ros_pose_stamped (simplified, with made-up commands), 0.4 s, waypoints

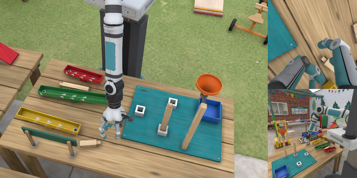R 613 341 88, 35 22 -91, 44 -90 -5, 76, tips 0 28 100, 32 -11 147, 33 45 146, -33 44 147, -33 -10 147. Base. Camera 1148 638 1193, -58 -24 -78, -45 89 6
pose: {position: {x: 0.6128, y: 0.3413, z: 0.0881}, orientation: {x: -0.954, y: -0.213, z: -0.198, w: 0.071}}
gripper: {position: 0.0762}
thumb: {thumb_x: 0.0000, thumb_y: 0.0280, thumb_z: 0.1003}
index: {index_x: 0.0324, index_y: -0.0107, index_z: 0.1467}
middle: {middle_x: 0.0326, middle_y: 0.0447, middle_z: 0.1465}
ring: {ring_x: -0.0326, ring_y: 0.0444, ring_z: 0.1466}
little: {little_x: -0.0326, little_y: -0.0103, little_z: 0.1469}
base: {forward: 0.0000, left: 0.0000, turn_left: 0.000}

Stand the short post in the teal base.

pose: {position: {x: 0.6681, y: 0.2947, z: 0.0790}, orientation: {x: -0.948, y: -0.263, z: -0.103, w: -0.146}}
gripper: {position: 0.0761}
thumb: {thumb_x: 0.0000, thumb_y: 0.0280, thumb_z: 0.1004}
index: {index_x: 0.0326, index_y: -0.0109, index_z: 0.1474}
middle: {middle_x: 0.0326, middle_y: 0.0447, middle_z: 0.1464}
ring: {ring_x: -0.0327, ring_y: 0.0445, ring_z: 0.1470}
little: {little_x: -0.0323, little_y: -0.0104, little_z: 0.1474}
base: {forward: 0.0001, left: 0.0001, turn_left: 0.000}
